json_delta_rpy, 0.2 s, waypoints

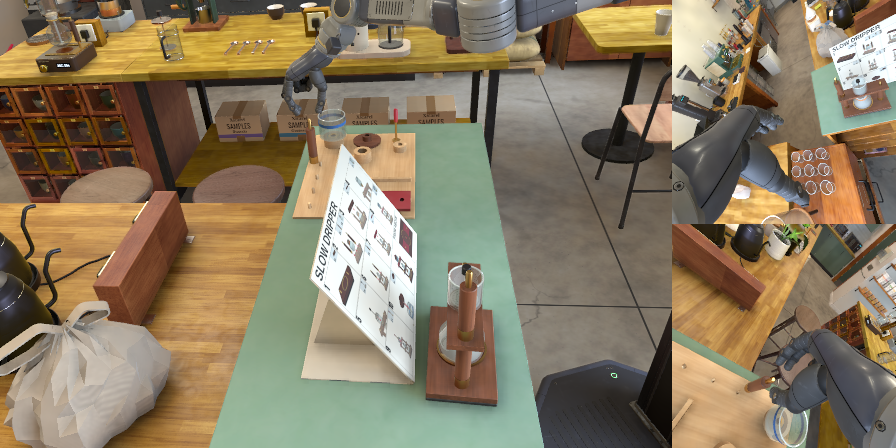R 654 -499 1072, -1 -1 -100, 93 -37 0, 31, tips 14 23 124, 24 69 125, 7 70 125, -10 40 66, -21 39 60. L 362 369 1349, 0 0 -100, -100 0 0, 96, tips 15 12 123, 21 -106 124, 4 -106 125, -13 -107 122, -28 -104 102. Base. Camera 827 661 1613, -14 -79 -60, -97 24 -8

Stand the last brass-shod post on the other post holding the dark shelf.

{"right": {"position": {"x": 0.0, "y": 0.0, "z": -20.0}, "grip": 0.34, "thumb": {"thumb_x": 0.1, "thumb_y": -0.3, "thumb_z": 0.0}, "index": {"index_x": -0.2, "index_y": 0.8, "index_z": 0.0}, "middle": {"middle_x": 0.9, "middle_y": -0.3, "middle_z": 0.0}, "ring": {"ring_x": -0.1, "ring_y": 0.9, "ring_z": -0.7}, "little": {"little_x": -0.5, "little_y": 0.9, "little_z": -1.1}}, "left": {"position": {"x": 0.1, "y": 0.2, "z": -0.1}, "rotation": {"roll": 0.0, "pitch": -0.1, "yaw": 0.0}}, "base": {"forward": 0.0, "left": 0.3, "turn_left": 0.0}}
